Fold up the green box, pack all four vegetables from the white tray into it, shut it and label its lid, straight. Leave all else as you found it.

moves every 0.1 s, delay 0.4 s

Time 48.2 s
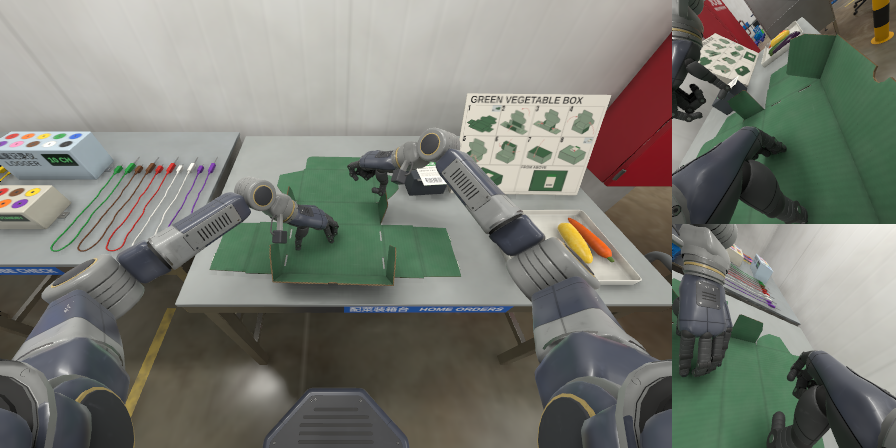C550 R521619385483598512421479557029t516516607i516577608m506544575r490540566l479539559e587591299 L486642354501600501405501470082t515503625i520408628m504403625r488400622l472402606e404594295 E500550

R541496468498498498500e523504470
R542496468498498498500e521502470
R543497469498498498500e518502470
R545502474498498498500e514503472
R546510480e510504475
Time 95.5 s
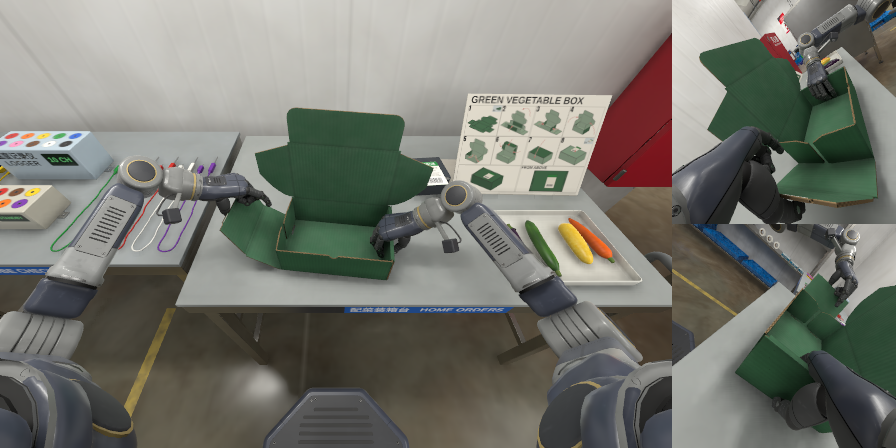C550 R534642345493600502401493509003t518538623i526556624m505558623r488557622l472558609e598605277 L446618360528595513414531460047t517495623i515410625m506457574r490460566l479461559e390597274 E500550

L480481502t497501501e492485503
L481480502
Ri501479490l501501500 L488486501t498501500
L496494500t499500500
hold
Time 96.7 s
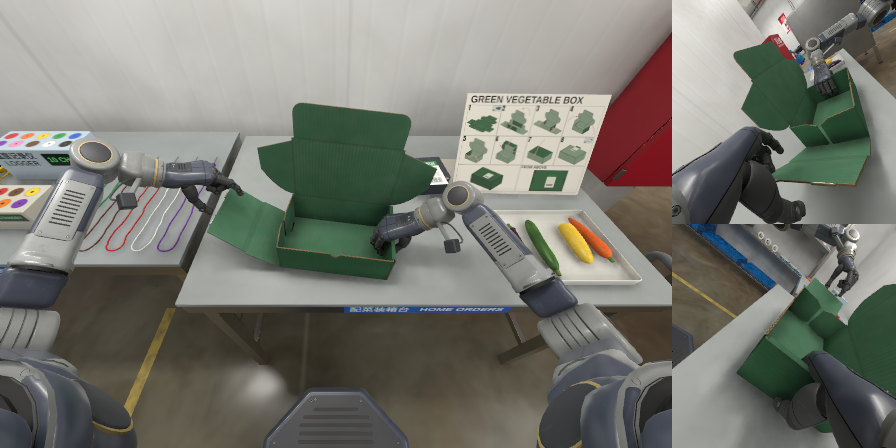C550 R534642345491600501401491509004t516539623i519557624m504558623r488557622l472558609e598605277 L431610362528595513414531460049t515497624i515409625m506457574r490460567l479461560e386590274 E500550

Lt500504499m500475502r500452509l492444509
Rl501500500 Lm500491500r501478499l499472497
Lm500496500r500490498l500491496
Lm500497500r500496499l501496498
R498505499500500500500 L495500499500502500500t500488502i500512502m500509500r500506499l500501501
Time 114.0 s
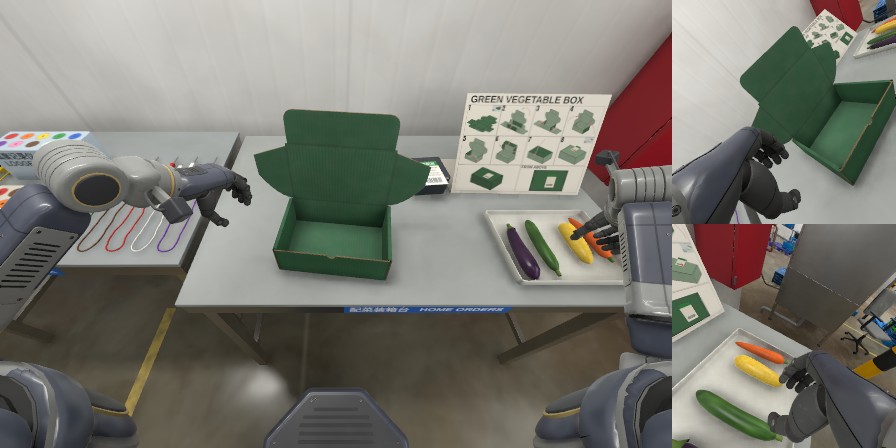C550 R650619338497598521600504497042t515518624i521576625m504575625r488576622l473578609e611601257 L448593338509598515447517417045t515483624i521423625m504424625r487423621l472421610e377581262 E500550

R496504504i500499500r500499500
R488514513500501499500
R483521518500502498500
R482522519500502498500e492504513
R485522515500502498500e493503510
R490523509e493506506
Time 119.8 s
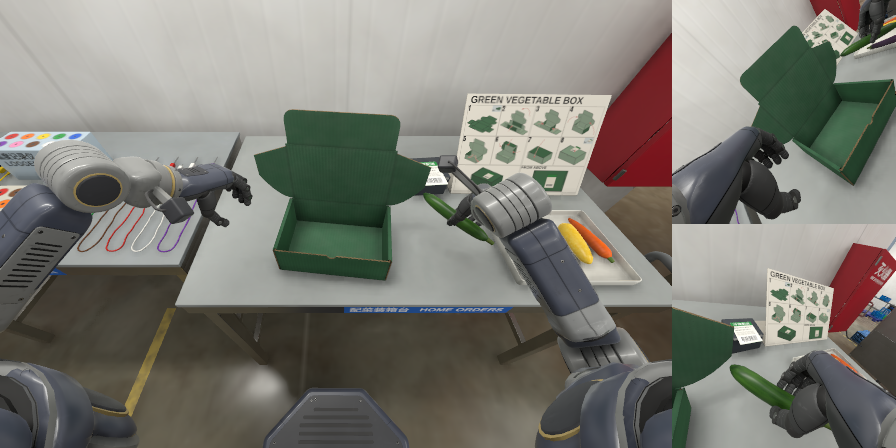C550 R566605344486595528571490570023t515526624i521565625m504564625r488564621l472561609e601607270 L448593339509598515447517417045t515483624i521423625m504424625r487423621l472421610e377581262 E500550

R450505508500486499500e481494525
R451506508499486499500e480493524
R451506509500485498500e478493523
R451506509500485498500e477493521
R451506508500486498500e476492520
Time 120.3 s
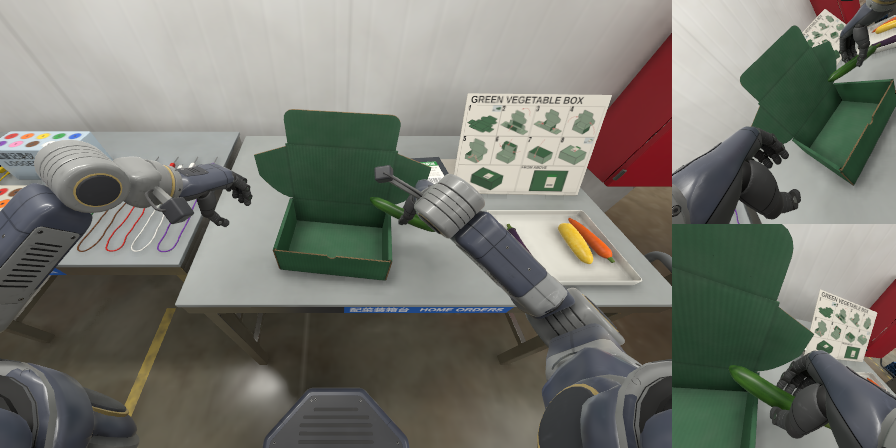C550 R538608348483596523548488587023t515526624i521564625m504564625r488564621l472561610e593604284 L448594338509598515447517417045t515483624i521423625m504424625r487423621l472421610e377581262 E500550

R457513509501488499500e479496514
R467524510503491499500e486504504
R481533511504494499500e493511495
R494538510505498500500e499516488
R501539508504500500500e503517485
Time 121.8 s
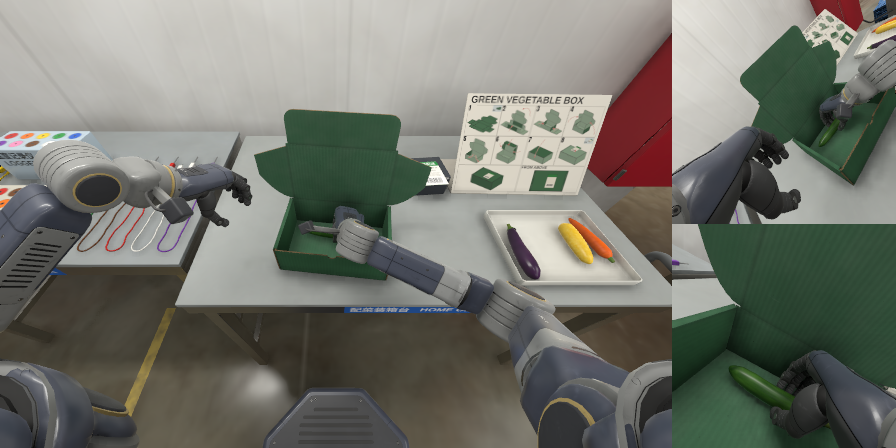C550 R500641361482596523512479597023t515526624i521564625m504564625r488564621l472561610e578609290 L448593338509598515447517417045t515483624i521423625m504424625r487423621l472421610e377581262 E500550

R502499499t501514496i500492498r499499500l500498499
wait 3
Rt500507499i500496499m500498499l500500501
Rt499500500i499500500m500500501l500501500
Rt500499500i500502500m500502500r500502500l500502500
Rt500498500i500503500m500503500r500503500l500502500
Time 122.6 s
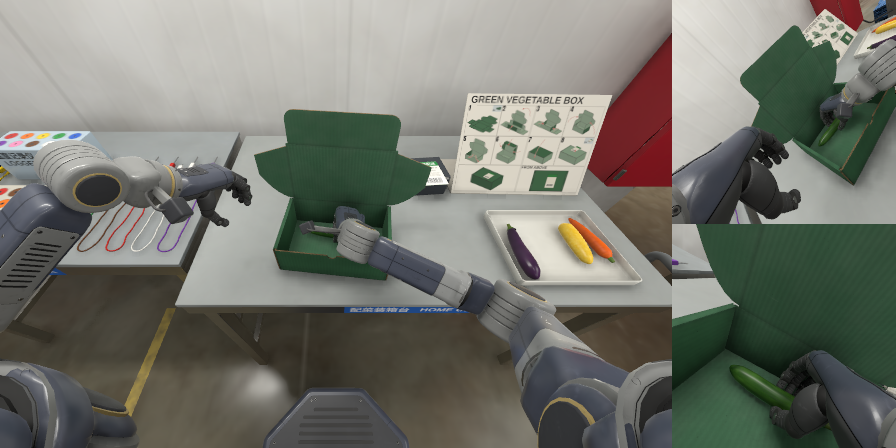C550 R501641361482596523513479597023t516526624i521564625m504564625r487564621l472560609e578609290 L448593338509598515447517417045t515483624i521423625m504424625r487423621l472421610e377581262 E500550

Rt500497500i500504500m500504500r500505500l500504500
Rt500496500i500505500m500507500r500506500l500508500
Rt500496500m500507499r500505500l500510500
Rt500496500l500509500
Rm500504500
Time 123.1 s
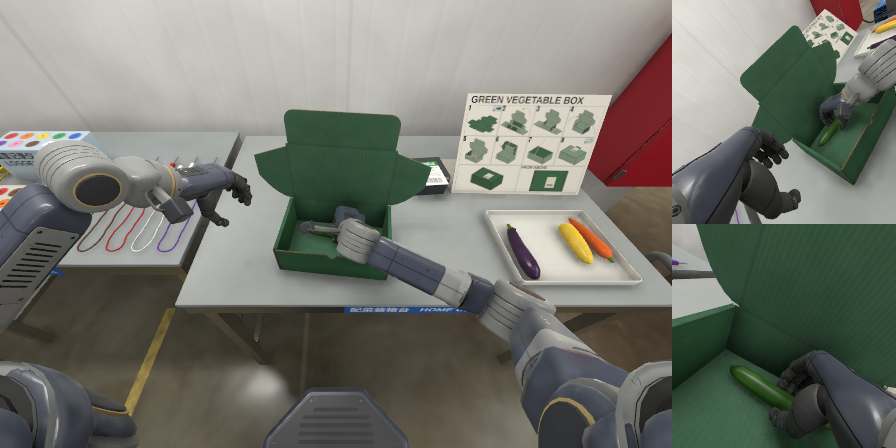C550 R501641361482596523513479597028t515524624i521567625m504566626r487566621l472562609e578609290 L448593338509598515447517417045t515483624i521423625m504424625r487423621l472421610e377581262 E500550

Rt499497500
R501491499m501502500r500501500
R501476498t500501500i500499500
R500462496t501508500i500497500m500498500e500486513
R500453492t501514498i500494499m500496500e500482517
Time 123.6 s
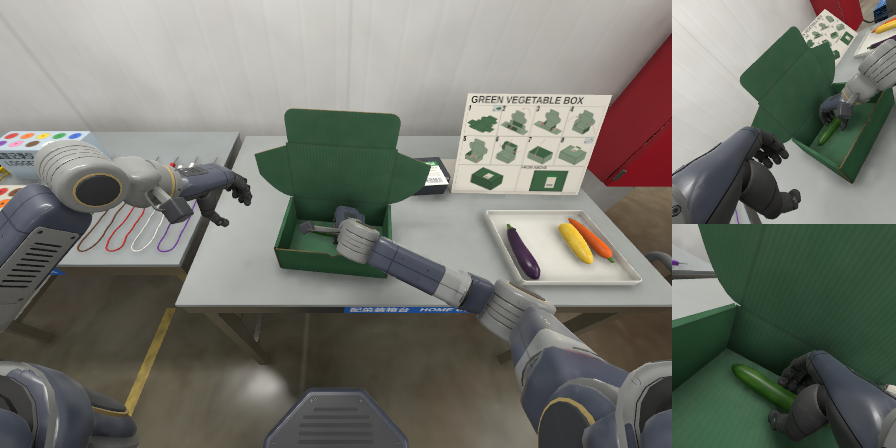C550 R501641361482596523513479597037t515520624i521572625m504574625r487572621l472574609e578609290 L448593338509598515447517417045t515483624i521423625m504424625r487423621l472421610e377581262 E500550

R508453489499502500500t501517496i500493498m500495499e503484513
R522460488499505501500t499496500i500504500m500499500e509489505
R537473489499508501500t499490502i500506501e517496494
R547488491499511502500e523504483
R553498493498513502500e525508476
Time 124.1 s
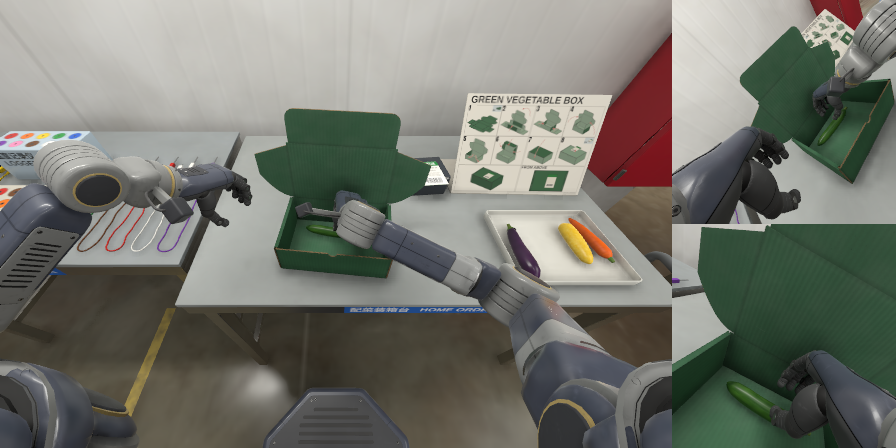C550 R501623359482596523513479597026t516529623i521567625m504572625r487573621l472575609e578604294 L448593338509598515447517417045t515483624i521423625m504424625r487423621l472421610e377581262 E500550

R554502493498513501500e524509473
R553502493498513501500e522509472
R553501493499513502500e520508472
R554501493499514502500e518507472
R554501493498514501500e515506473
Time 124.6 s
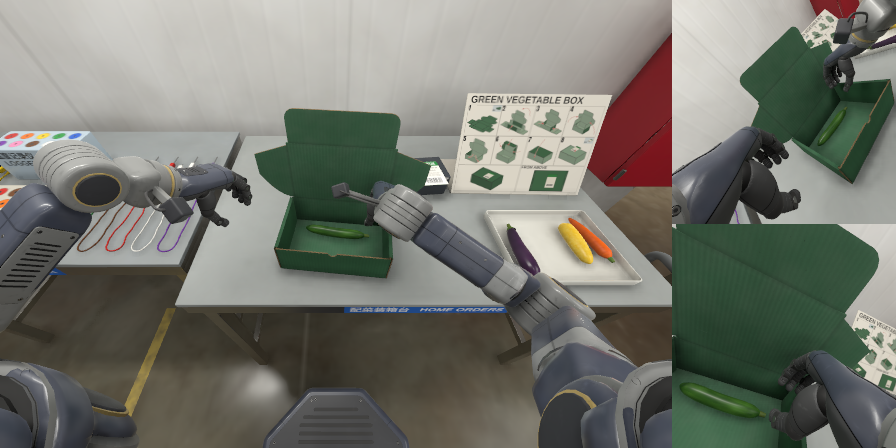C550 R524614354484596524532482593034t515522624i521572625m504571625r487573621l472575609e588604289 L448593338509598515447517417045t515483624i521423625m504424625r487423621l472421610e377581262 E500550

R553501494498514501500e512505473
R553501494498514502500e511504474
R553501493498514502500e510503476
R553501493498514501500e509502478
R553501494499514501500e508501480
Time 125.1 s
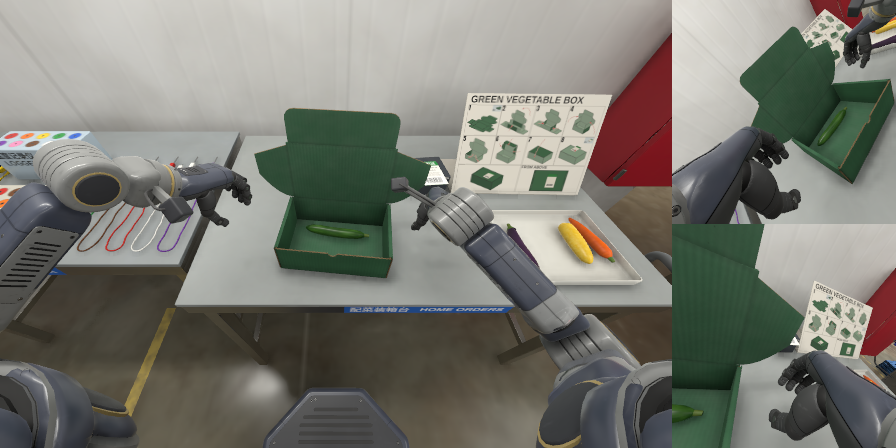C550 R553615350487596525555486582034t515522624i521572625m504572625r487573621l472575609e598608273 L448593338509598515447517417045t515483624i521423625m504424625r487423621l472421610e377581262 E500550

R553501494499514502500e507500482
R553501493498514502500e506499485
R553501493498514501500e506497488
R553501493498514501500e506496490
R553501494499514502500e506495492
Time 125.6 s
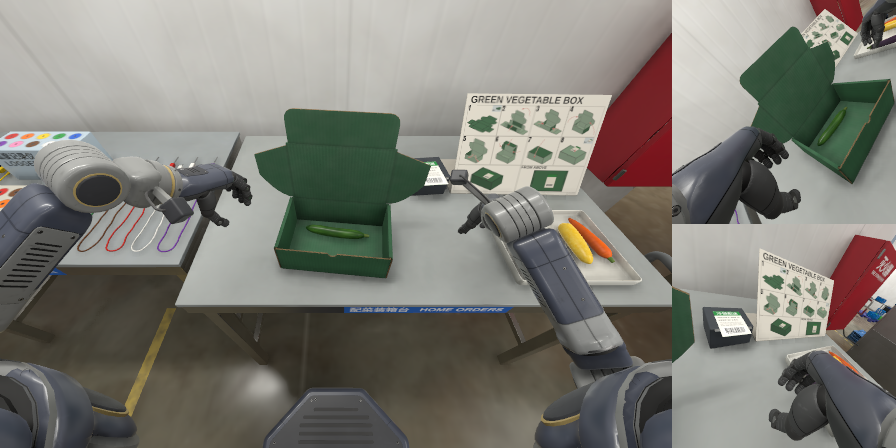C550 R583616347490596525576491565034t515522624i521572625m504572625r487573621l472575609e603610259 L448593339509598515447517417045t515483624i521423625m504424625r487423621l472421610e377581262 E500550

R553501494499514502500e507494494
R553501493499514501500e507493497
R552501493499514501500e507492499
R553500493498514501500e508490501
R553500493498514502500e509488503
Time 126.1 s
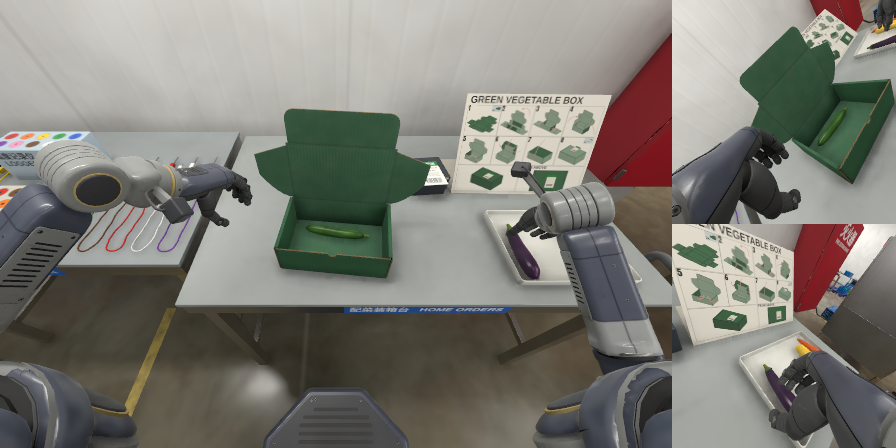C550 R612617343492597524590496543034t515522624i521572625m504572625r487573621l472575609e606608252 L448593339509598515447517417045t515483624i521423625m504424625r487423621l472421610e377581262 E500550

R552501494499513502500e509487504
R552501494499513501500e508486506
R553501493499513501500e508485509
R552501493499513501500e509483511
R552501493498513501500e509480514
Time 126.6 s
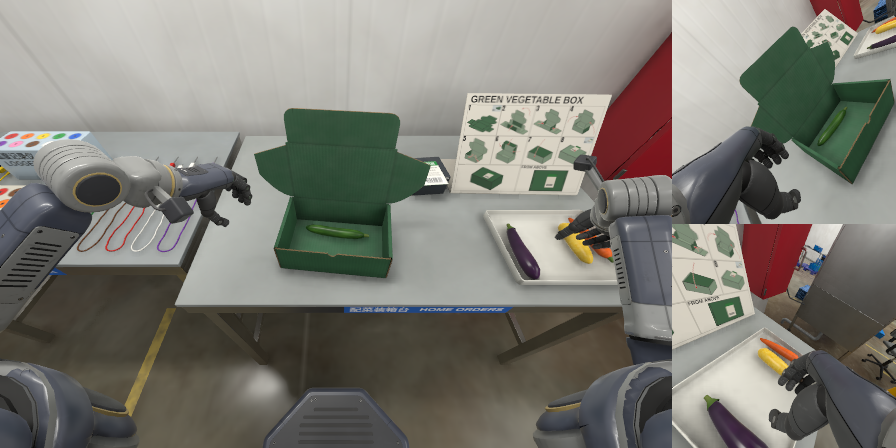C550 R642618339495597523598501518034t515522624i521572625m504572625r487573621l472575609e610603252 L448593339509598515447517417045t515483624i521423625m504424625r487423621l472421610e377581262 E500550

R540499495499510500500e506483513
R518499498
R503499499
hold
hold
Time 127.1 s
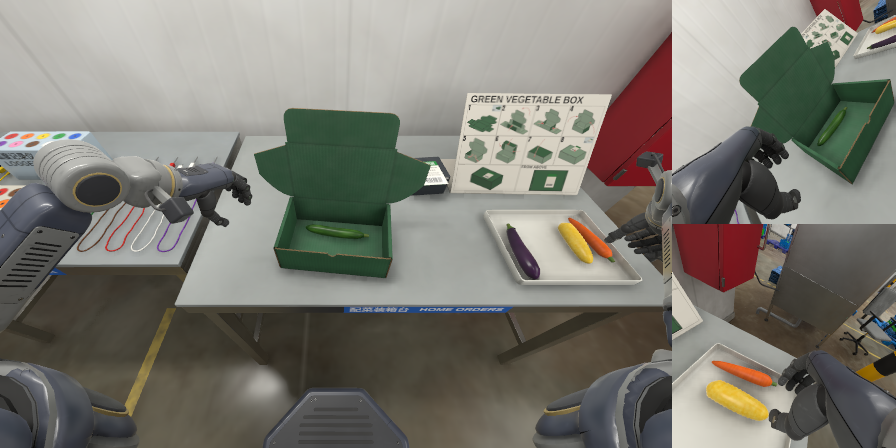C550 R671619335497598521600504494034t515522624i521572625m504572625r487573621l472575609e615594256 L448593339509598515447517417045t515483624i521423625m504424625r487423621l472421610e377581262 E500550

hold
hold
R498499500
hold
hold
hold
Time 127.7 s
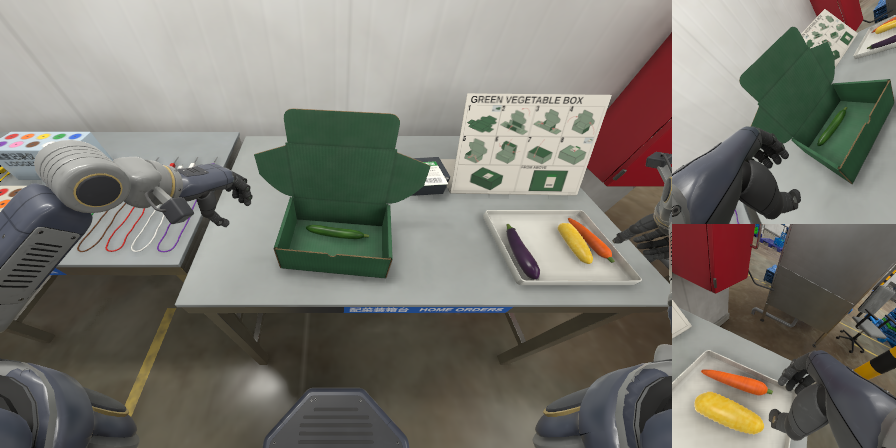C550 R673619335498598521600504492034t515522624i521572625m504572625r487573621l472575609e616592258 L448594339509598515447517417045t515483624i521423625m504424625r487423621l472421610e377581262 E500550

R493507512500499499500t500491500i500508500m500509500r500508500l500507500
R488515525t500490500i500510500m500510500r500509500
R485518531500498498500l500506500
R486518529i500503500l500504500
R488520521500499499500l500502500
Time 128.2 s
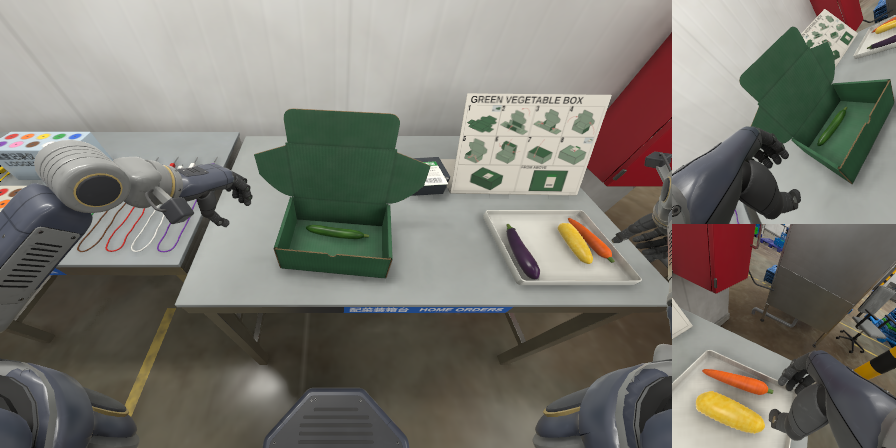C550 R673619336498598521600503492035t515522624i521572625m504572625r487573621l472575609e616592258 L448594339509598515447517417045t515483624i521423625m504424625r487423621l472421610e377581262 E500550

R492522513500499499500
R496523506e496505504
R499521501e497505501
R500517499e497505500
R499511500
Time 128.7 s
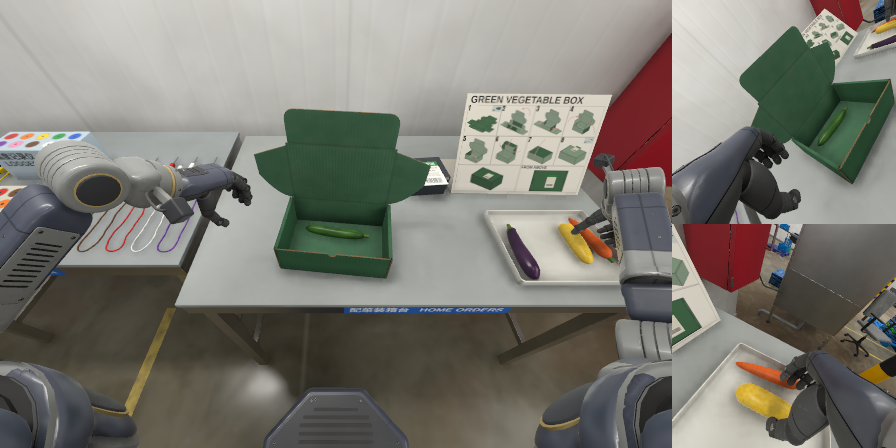C550 R666630350500598520600501495054t515512624i521581625m504581625r487582621l472584609e612594267 L448594338509598515447517417045t515483624i521423625m504424625r487423621l472421610e377581262 E500550

R499505499
hold
Rm500500501
hold
R500499499
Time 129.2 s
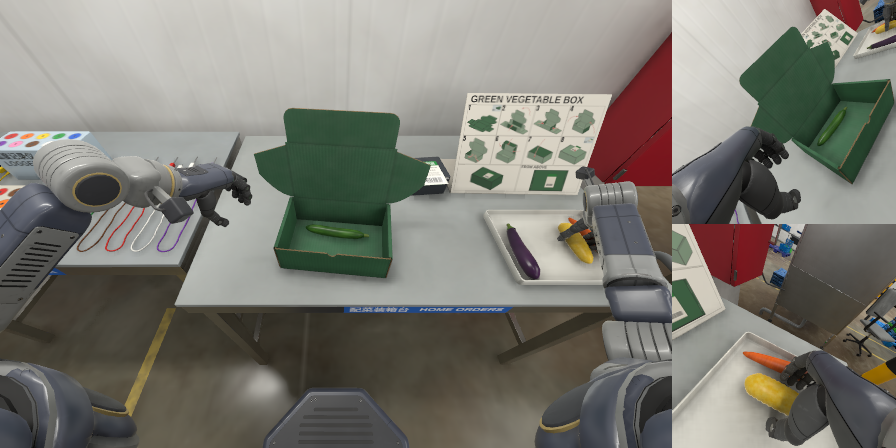C550 R666639352500598521600501495054t515512624i521581625m504581625r487582621l473583609e610596269 L448593338509598515447517417045t515483624i521423625m504424625r487423621l472421610e377581262 E500550

hold
Rt500505500i500495500m500495500r500495500l500495500
Rm500494500
Rt500505500i500495500m500494500r500495500l500495500
Rt500504500i500495500m500494500r500495500l500495500
Rt500504500i500495500m500494500r500495500l500495500
Rt500504500i500495500m500494500r500495500l500495500
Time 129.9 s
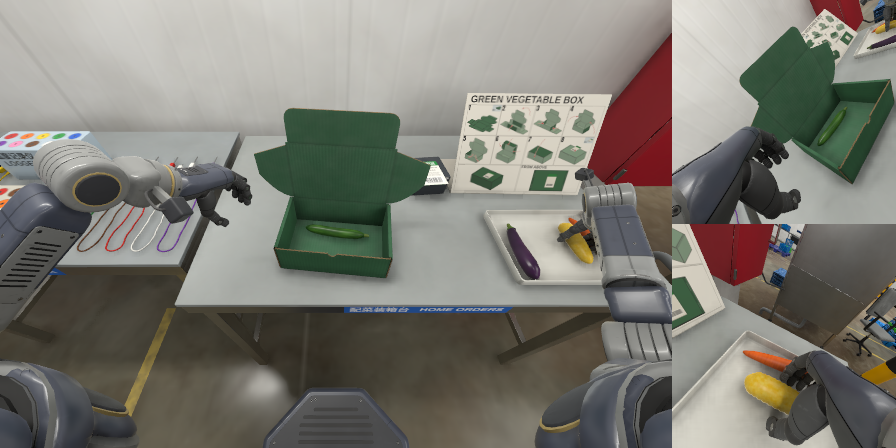C550 R666640352500598521600501495049t515514624i521579625m504578626r487579621l473581609e610596268 L448593338509598515447517417045t515483624i521423625m504424625r487423621l472421610e377581262 E500550

Rt500504500i500495500m500494499r500495500l500495500
Rt500504500i500495500m500494499r500495500l500495500
Rt500499500i500497500m500500499r500495500l500495500
Rt500506499i500498499m500499499r500494500l500495500
Rt501512498i500496499m500497499
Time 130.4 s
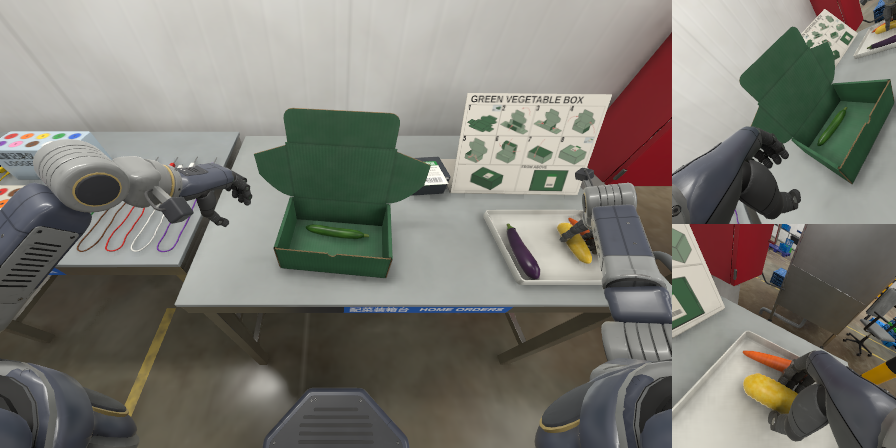C550 R666640352500598521600501495035t515520624i521571625m504569626r487571621l473573609e610596268 L448593338509598515447517417045t515483624i521423625m504424625r487423621l472421610e377581262 E500550

Rt501517497i500494499m500495499r501498500
R500496499t501515497i500494499m500496499r501498499
R500490499t500515497i500492498m500494499r501497499l500498500
R500480499r500497499
R499469499r500498499
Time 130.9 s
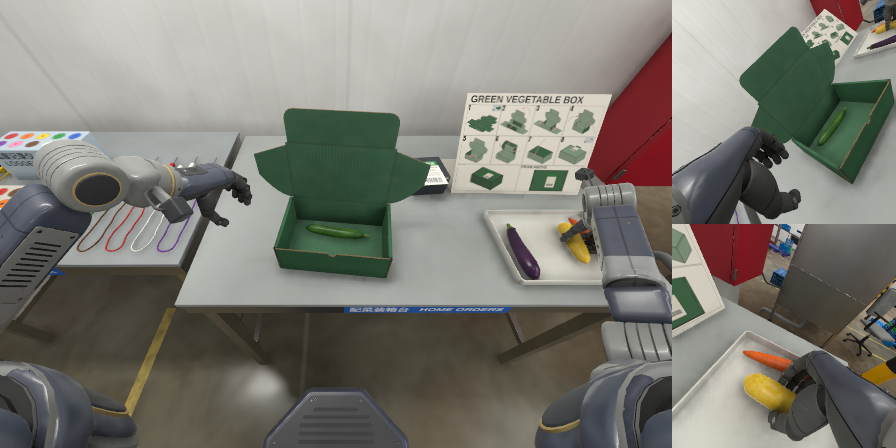C550 R666640352500598521600501495032t516521624i521569625m504568625r487566622l473566609e610596268 L448593338509598515447517417045t515483624i521423625m504424625r487423621l472421610e377581262 E500550

R499471499m500495498
R499485499
hold
hold
hold
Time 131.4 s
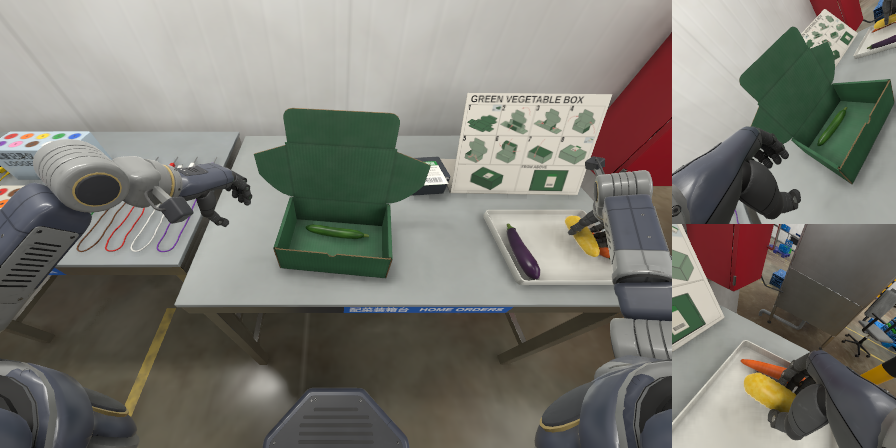C550 R666630352501598521600500495031t516522625i521568625m504567626r487566621l473564609e611594268 L448593338509598515447517417045t515483624i521423625m504424625r487423621l472421610e377581262 E500550

R493479499500498501500
R483462499500496502500t499515496r500499500e506489498
R467468498501492501500e504498492
R453486497501488499500e499512487
R447494498501486499500e496517487
R447495498501486499500e495515490
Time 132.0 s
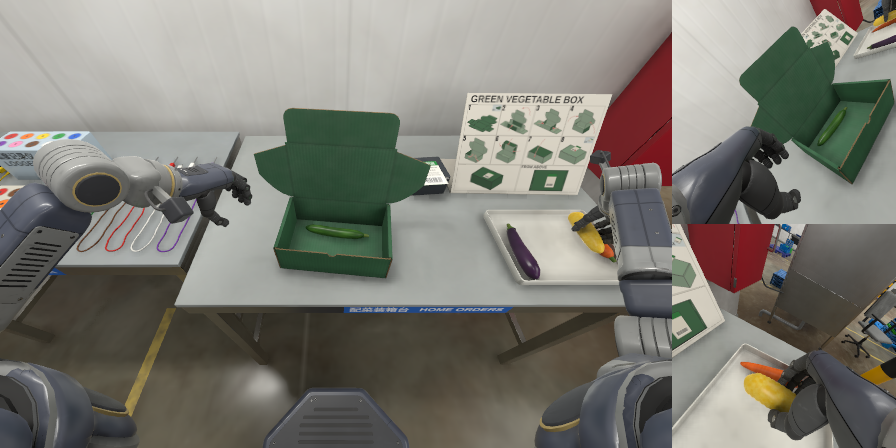C550 R664625352499598521600502496031t516521625i521568625m504567625r487565621l473564609e612592269 L448593338509599515447517417045t515483624i521423625m504424625r487423621l472421610e376581262 E500550

R447495498501486499500e494513493
R447494498501486499500e494511496
R446494498501486500500e494509499
R446495498501486500500e494508501
R447495499501486499500e494507503
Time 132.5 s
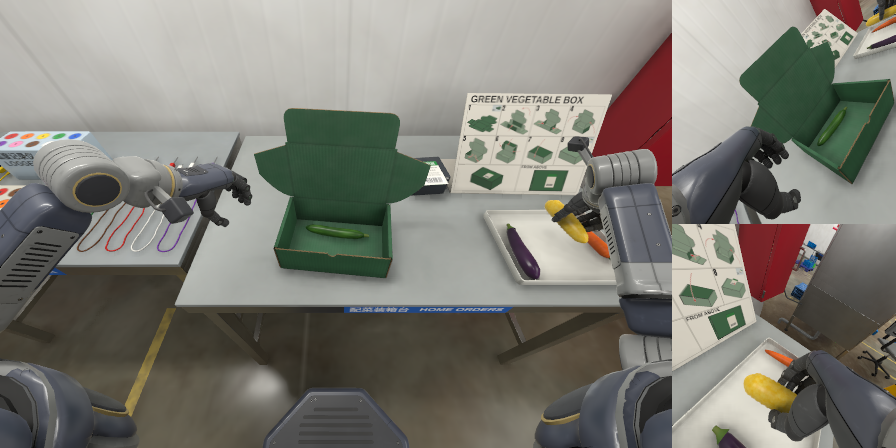C550 R644616352496598522599500515031t515521624i521568625m504567625r487566622l473564609e612597263 L448593338509598515447517417045t515483624i521423625m504424625r487423621l472421610e377581262 E500550

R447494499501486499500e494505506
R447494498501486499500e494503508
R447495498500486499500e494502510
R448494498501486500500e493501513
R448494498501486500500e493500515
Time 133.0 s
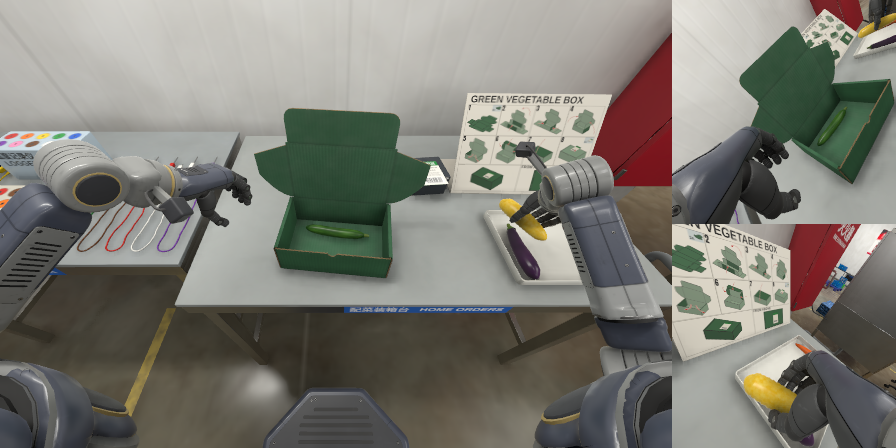C550 R611613351492597522591497542031t515521624i521568625m504567625r487566622l473564609e608602261 L448593338509598515447517417045t515483624i521423625m504424625r487423621l472421610e377581262 E500550

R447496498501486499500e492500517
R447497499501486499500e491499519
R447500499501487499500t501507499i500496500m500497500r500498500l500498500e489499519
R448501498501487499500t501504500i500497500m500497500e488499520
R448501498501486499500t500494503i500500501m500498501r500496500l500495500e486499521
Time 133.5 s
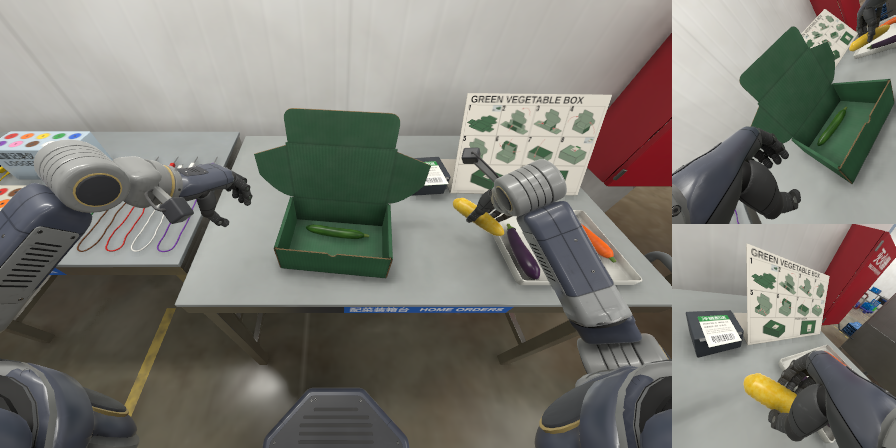C550 R585611351489597521578495562031t515521624i521568625m504567625r487566622l473564609e605604267 L448593338509598515447517417045t515483624i521423625m504424625r487423621l472421610e377581262 E500550

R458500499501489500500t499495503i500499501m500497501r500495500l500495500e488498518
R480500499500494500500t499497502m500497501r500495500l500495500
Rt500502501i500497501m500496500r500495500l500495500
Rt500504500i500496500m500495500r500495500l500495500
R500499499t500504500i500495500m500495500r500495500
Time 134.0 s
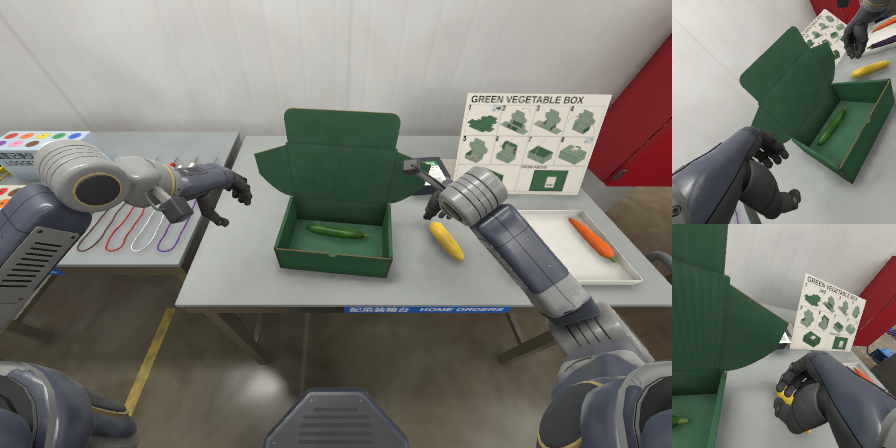C550 R553611351486597519557492582009t516536622i521560624m504560624r487563621l473561609e599603278 L448593338509598515447517417045t515483624i521423625m504424625r487423621l472421610e377581262 E500550

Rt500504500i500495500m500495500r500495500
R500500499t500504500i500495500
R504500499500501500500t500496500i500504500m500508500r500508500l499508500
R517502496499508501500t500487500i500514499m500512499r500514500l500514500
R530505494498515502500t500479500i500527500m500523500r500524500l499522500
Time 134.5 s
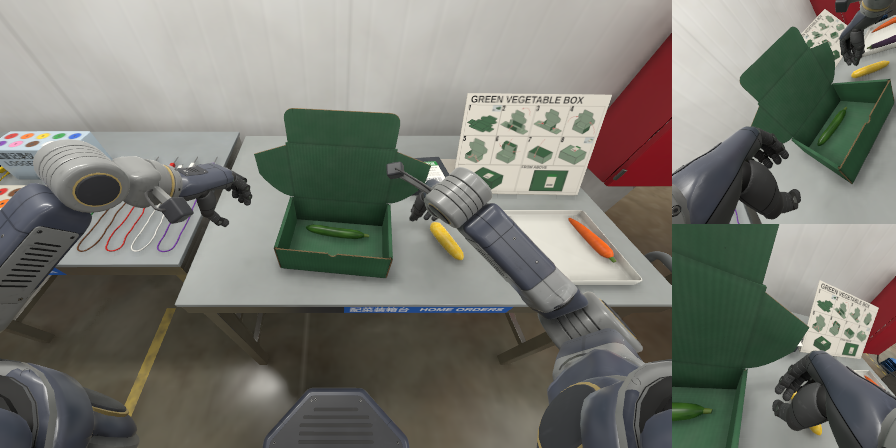C550 R547611351485597519552492585004t515536624i521556625m504554625r487554622l473553609e598603280 L448593338509598515447517417045t515483624i521423625m504424625r487423621l472421610e377581262 E500550

R536506493498517502500t500479500i500520500m500522500r501517500l500522500
R537507493498518502500i500514500r501512500e506504487
R537506493498518502500m500508500r500508500l501509499e506502489
R537506493497518502500e504502490
R536506493497518502500l500502500e503503490
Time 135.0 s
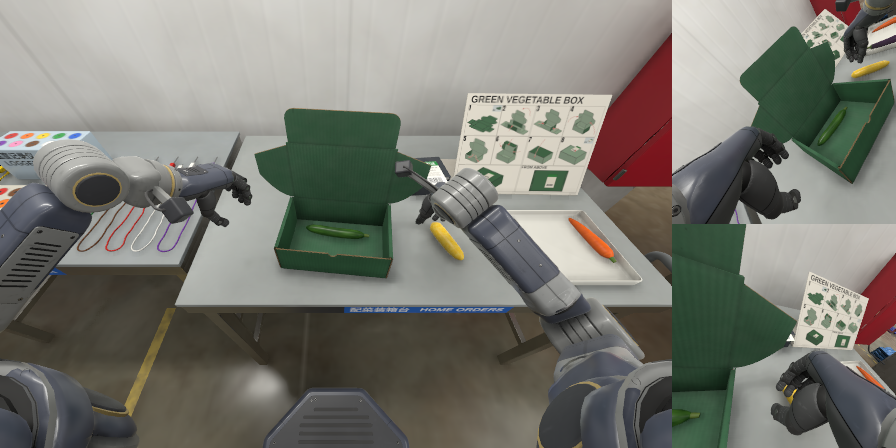C550 R554612350486597519562494578025t515526624i521567625m504565625r487567622l472567610e598604278 L448593338509598515447517417045t515483624i521423625m504424625r487423621l472421610e377581262 E500550

R536506493498518501500e503502491
R537507494498518501500e503502492
R534506494498517502500
R521503496498510501500
R507501498499503500500
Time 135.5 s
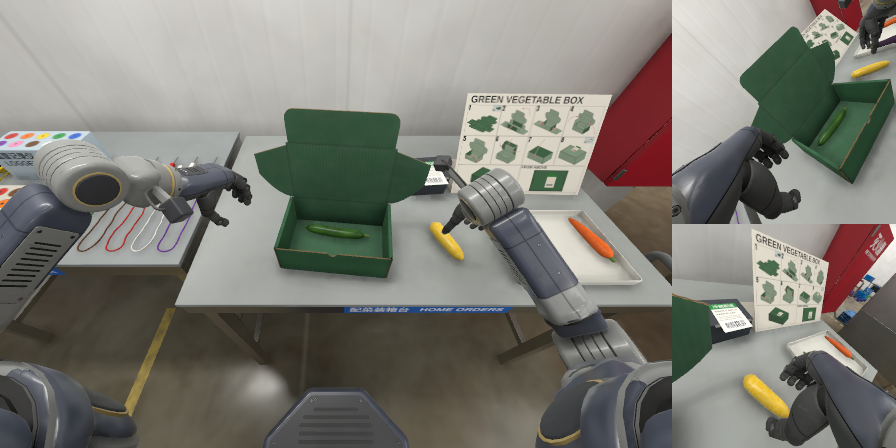C550 R574616346488597519585500553054t515512624i521581625m504581625r488581622l473584609e601607271 L448593338509598515447517417045t515483624i521423625m504424625r487423621l472421610e377581262 E500550

R500499499
hold
R498500501
R490507508501499499500
R481515516501499498500
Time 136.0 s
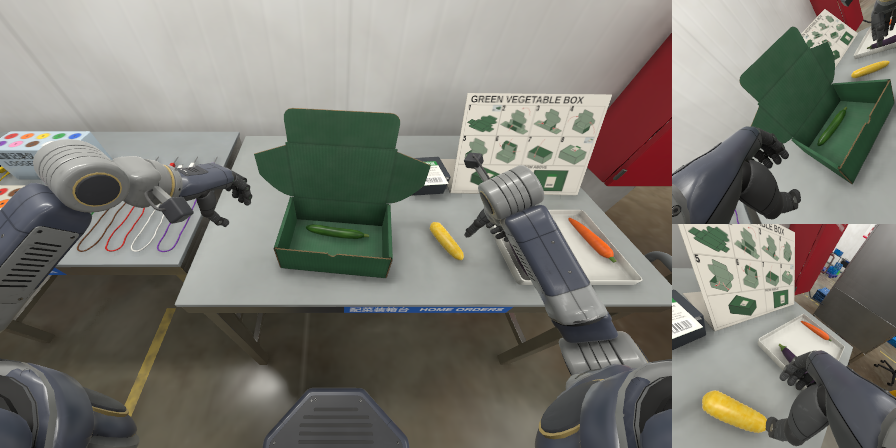C550 R588618344490598518595504532054t515512624i521581625m504582625r488582622l473584609e602607268 L448593338509598515447517417045t515483624i521423625m504424625r487423621l472421610e377581262 E500550

R477519520501499498500
R478520519501499498500
R483521514e492502509
R490522508501499499500
R496522503
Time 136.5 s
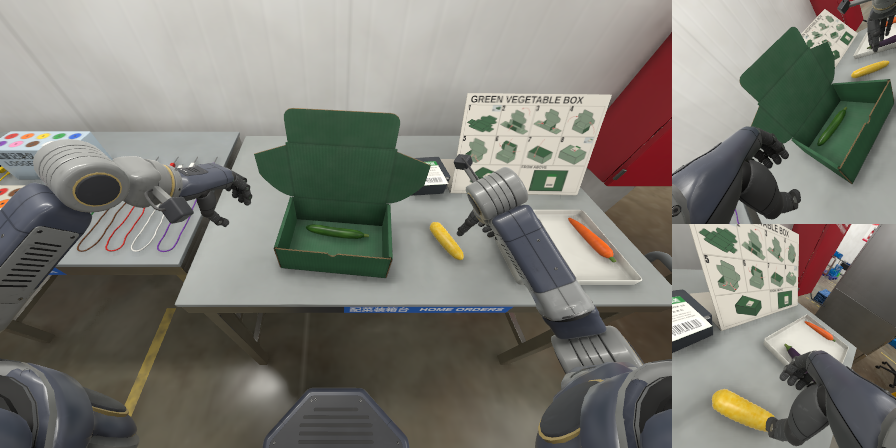C550 R584622348491598519594502533054t515512624i521581625m504582625r487582622l473584609e599608271 L448593339509598515447517417045t515483624i521423625m504424625r487423621l472421610e377581262 E500550

R499521500
R500516499
R500511499
R500506499
hold
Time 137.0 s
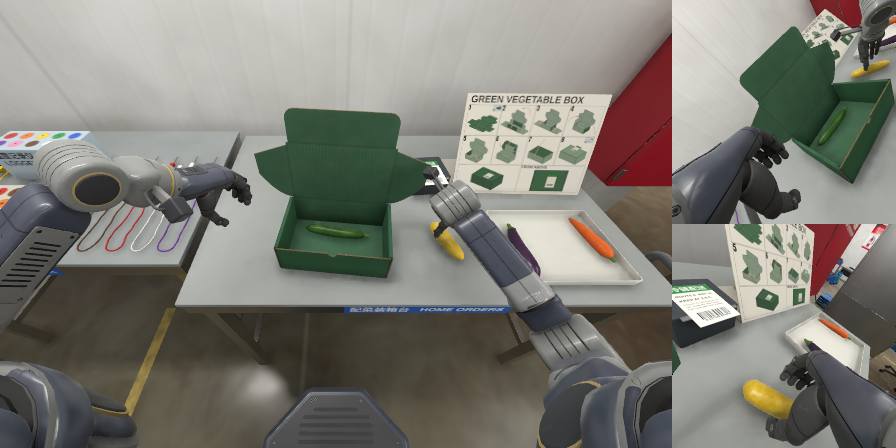C550 R576634355493598520594499535054t515512624i521581625m504582625r487582622l473584609e595610273 L448593338509598515447517417045t515483624i521423625m504424625r487423621l472421610e377581262 E500550

hold
hold
hold
hold
R501499499
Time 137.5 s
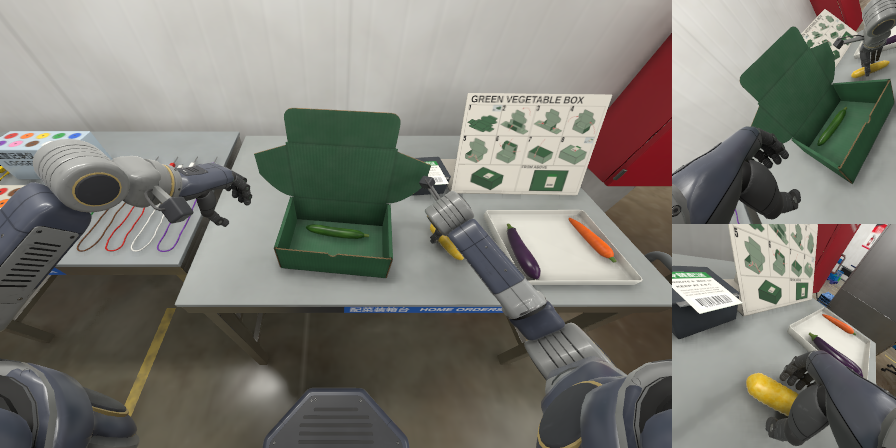C550 R576639355493598520594499535054t515512624i521581625m504582625r487582622l473584609e593613271 L448593338509598515447517417045t515483624i521423625m504424625r487423621l472421610e377581262 E500550

R502499499
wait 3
Rt500506500i500495500m500495500r500495500l500495500
hold
Ri500495500m500495500r500495500l500496500
Rt500504500i500495500m500495500r500495500l500496500
Rt500503500i500495500m500495500r500495500l500496500
Rt500503500i500495500m500495500r500495500l500496500
